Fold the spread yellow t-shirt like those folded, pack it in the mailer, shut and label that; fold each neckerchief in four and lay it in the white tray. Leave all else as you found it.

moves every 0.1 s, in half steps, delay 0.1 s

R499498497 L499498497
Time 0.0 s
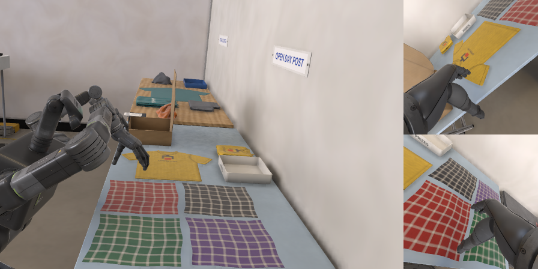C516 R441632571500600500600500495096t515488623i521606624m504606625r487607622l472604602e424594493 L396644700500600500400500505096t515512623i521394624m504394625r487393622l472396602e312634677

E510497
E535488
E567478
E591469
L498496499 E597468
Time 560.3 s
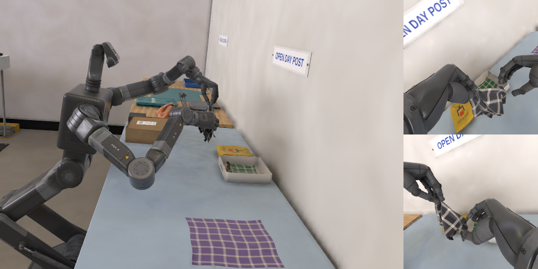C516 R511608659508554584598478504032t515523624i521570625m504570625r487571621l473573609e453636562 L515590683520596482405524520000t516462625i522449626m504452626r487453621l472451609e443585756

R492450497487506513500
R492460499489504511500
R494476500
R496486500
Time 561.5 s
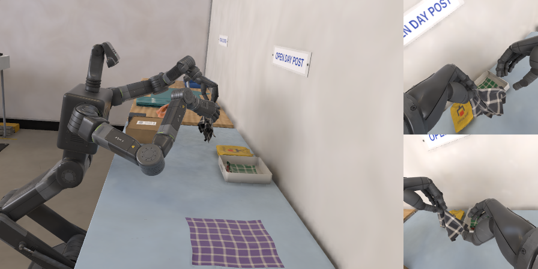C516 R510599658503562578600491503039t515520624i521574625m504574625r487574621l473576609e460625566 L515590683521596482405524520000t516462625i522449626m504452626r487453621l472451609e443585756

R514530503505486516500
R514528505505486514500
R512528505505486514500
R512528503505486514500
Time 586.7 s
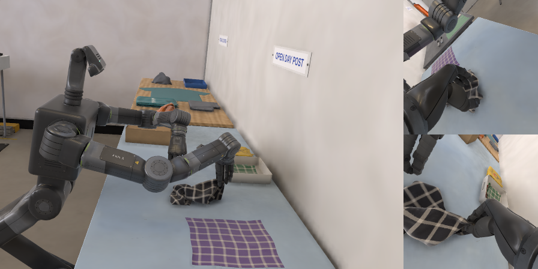C516 R528654598505600500498500600000t515537625i520551626m504547626r487547622l473549609e469623529 L478649607500600500500500600045t515484624i521423625m504423625r487423622l473421609e439620692

L514528447498510498500
L514534449498510498500
L511540459500510500500
L506542472500508500500
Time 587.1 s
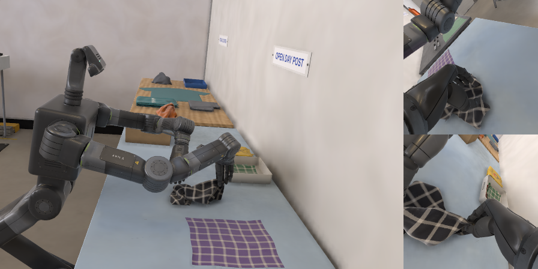C516 R528654598505600500498500600000t515537625i520551626m504547626r487547622l473549609e469623529 L482655597500600500507500600045t515484624i521423625m504423625r487423622l473421609e445624684

L503548486500506500500
L498552496
L498546500
L498532500
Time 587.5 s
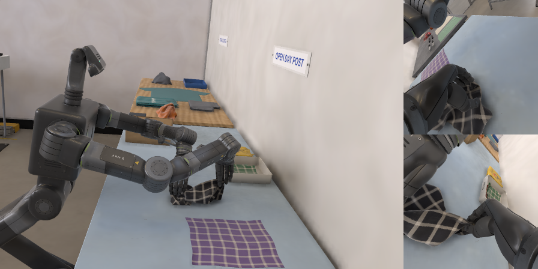C516 R528654598505600500498500600000t515537625i520551626m504547626r487547622l473549609e469623529 L483665593500600500511500599045t515484624i521423625m504423625r487423622l473421609e446629679

L498516500e498502502
hold
hold
Lt500499500
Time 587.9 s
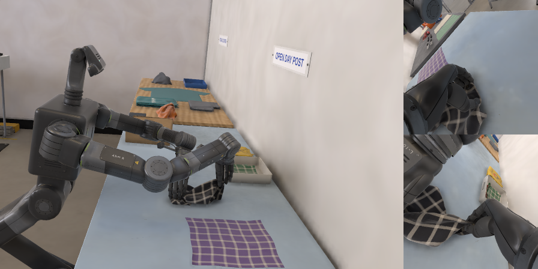C516 R528654598505600500498500600000t515537625i520551626m504547626r487547622l473549609e469623529 L483669593500600500511500599046t515484624i521423625m504423625r487423622l473421609e445630680

hold
Lt500495500i500505500m500504500r500505500l500506500
hold
Lt500495500i500505500m500504500r500505500l500506500
Lt500496500i500505500m500504500r500505500l500505500
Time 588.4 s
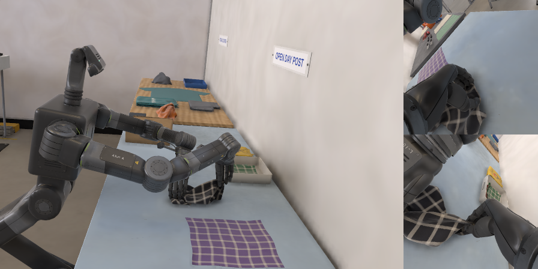C516 R528654598505600500498500600000t515537625i520551626m504547626r487547622l473549609e469623529 L483669593500600500511500599040t515481624i521427625m504426625r487427622l473426609e445630680

Lt500496500i500505500m500504500r500505500l500505500
Lt500496500i500505500m500504500r500505500l500505500
Lt501495500i500505500m500504500r500505500l500505500
Lt501495500i500505500m500504500r500505500l500505500
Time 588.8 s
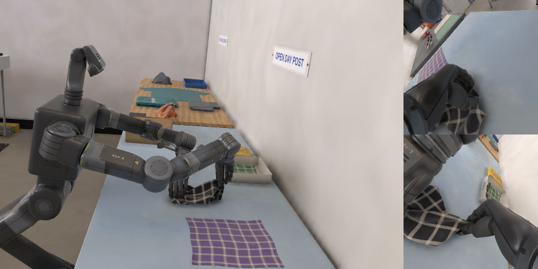C516 R528654598505600500498500600000t515537625i520551626m504547626r487547622l473549609e469623529 L483669593500600500511500599032t514478624i521432625m504431625r487433622l472432609e445630680

Lt501495500i500505500m500504500r500505500l500505500
Lt500495500i500505500m500504500r500505500l500505500
Lt500495500i500505500m500504500r500505500l500505500
Lt500495500i500505500m500504500r500505500l500505500
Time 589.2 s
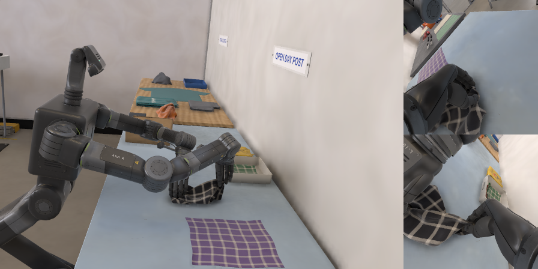C516 R528654598505600500498500600000t515537625i520551626m504547626r487547622l473549609e469623529 L483669593500600500511500599021t515474624i521438625m504436625r487439622l472438609e445630680

Lt500495500i500505500m500504500r500506500l500505500
Lt501494500i500506500m500504500r500506500l500505500
Lt501494500i500506500m500504501r500506500l500505500
Lt500494500i500506500m500504501r500506500l501505500
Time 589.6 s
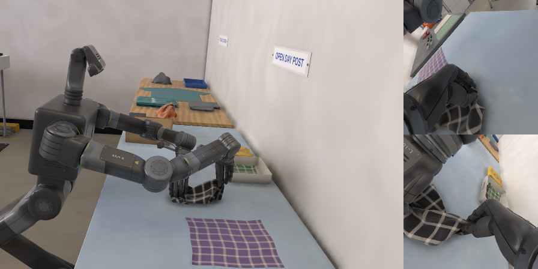C516 R528654598505600500498500600000t515537625i520551626m504547626r487547622l473549609e469623529 L483669593500600500511500599011t515468625i521444626m504442625r487446622l472445609e445630680

Lt500494500i500507499m500505500r500505500l501505500
Lt500493499i500507498m500506499
Lt500498499m500506499
Li499503499m500506500
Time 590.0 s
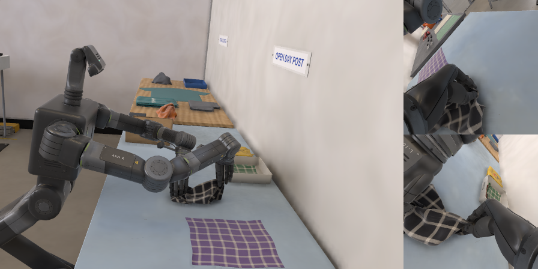C516 R528654598505600500498500600000t515537625i520551626m504547626r487547622l473549609e469623529 L483669593500600500511500599004t515466626i522448626m504447626r487453622l473451609e445630680

Lt500494499i499504499m501501500
Lt501488498i499506498m501501499
Lt501485496i499508497
Lm500502498
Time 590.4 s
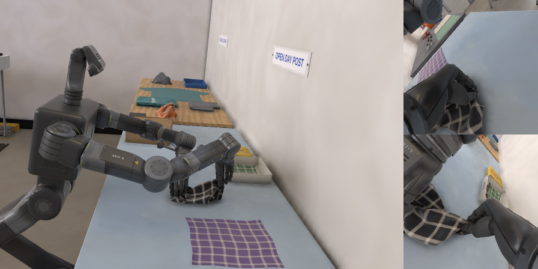C516 R528654598505600500498500600000t515537625i520551626m504547626r487547622l473549609e469623529 L483669593500600500511500599003t515467626i522449626m504449626r487453622l473451609e445630680

Lt501486496
hold
hold
hold
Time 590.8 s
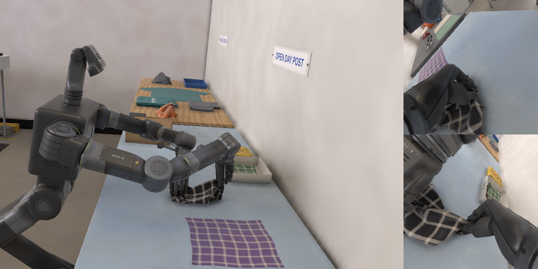C516 R528654598505600500498500600000t515537625i520551626m504547626r487547622l473549609e469623529 L483669593500600500511500599002t515465625i522449626m504448625r487453622l473451609e445630680

R498492500500498500500t502521492 L498494500500498500500t502482494i498511496m500504498
R498486500 L496480500t502480493i498512495m500505498
R496476500500498502500 L494462500500496500500t502480493
R494472500500498504500 L490450499500494500500m501505498
R492470499500496502500m501495497 L486446499500492500500
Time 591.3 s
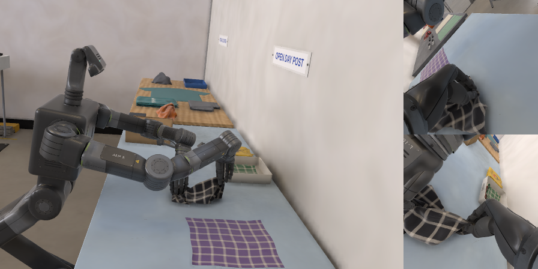C516 R528652598504600500496500600000t515537625i520551626m504547626r487547622l473549609e470622530 L483664593500600500509500600000t515464625i521449626m503448625r487453622l473451609e446628680

R492470499500496502500 L482448499500492500500
R492470497e506478500 L480450498500492500500
R492470497500498502500 L476452498500492500500
R492468497t502520493 L474452498500492500500
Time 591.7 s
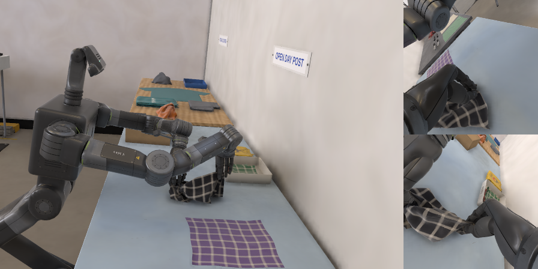C516 R527646598503600500494500600000t515537625i520551626m504548626r487547622l473549609e470618530 L479655593500600500504500600000t515464625i521449626m504448625r487453622l473451609e446624682

R492468499500496502500 L472452498500492500500
R492468499 L474452498500492500500
R492468499500496502500 L474450498500492500500
R492468499 L476450498500492502500e501470506
